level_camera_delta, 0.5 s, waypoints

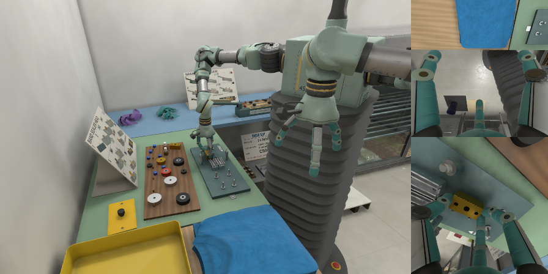R -19 622 1060, 0 100 0, -29 0 96, 39, tips 0 -60 147, 7 8 147, -8 8 148. L 244 314 509, 0 100 0, -72 0 69, 142, tips 0 82 147, 71 -41 147, -71 -41 147. Base. Camera 674, -2 46 89, 100 4 0

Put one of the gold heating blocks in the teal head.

R501509500500500500485t500523498i498487496m501488497 L500500500500500500500 B500500500
